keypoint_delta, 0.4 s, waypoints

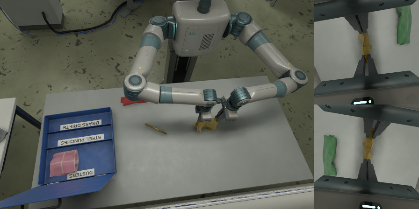R 287 1018 427, 9 100 1, 7 0 -100, 3. L 391 1019 433, -8 100 -1, -7 0 100, 10. Base. Camera 2045, 3 89 45, 100 -4 0

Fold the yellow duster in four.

R492451510506500463507495473 L492450513506501464507494473 B500500500
